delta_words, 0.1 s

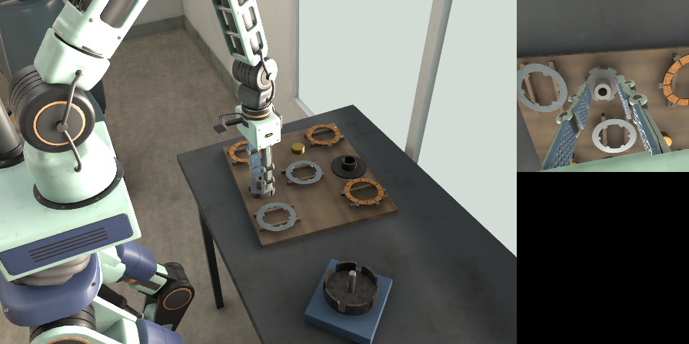R -31 745 846, 0 100 0, -47 0 88, 42. Base. Camera 800, -3 65 76, 100 5 0

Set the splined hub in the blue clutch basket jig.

R right 0 close 23 B500500500
